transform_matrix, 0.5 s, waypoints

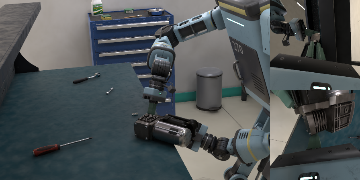R 472 -53 38, 30 29 -91, 62 66 42, 0. L 380 -3 8, 83 -40 37, 51 31 -80, 10. Base. Camera 712 1391 697, -12 -93 -34, -99 14 -5
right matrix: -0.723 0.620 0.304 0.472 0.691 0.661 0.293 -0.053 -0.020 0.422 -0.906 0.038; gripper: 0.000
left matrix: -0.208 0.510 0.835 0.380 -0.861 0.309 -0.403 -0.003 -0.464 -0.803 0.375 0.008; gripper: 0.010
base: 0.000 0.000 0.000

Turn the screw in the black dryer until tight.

right matrix: -0.724 0.621 0.301 0.472 0.690 0.659 0.300 -0.053 -0.013 0.425 -0.905 0.037
left matrix: 0.226 0.498 0.837 0.381 -0.362 0.841 -0.402 -0.001 -0.904 -0.213 0.370 0.006; gripper: 0.000
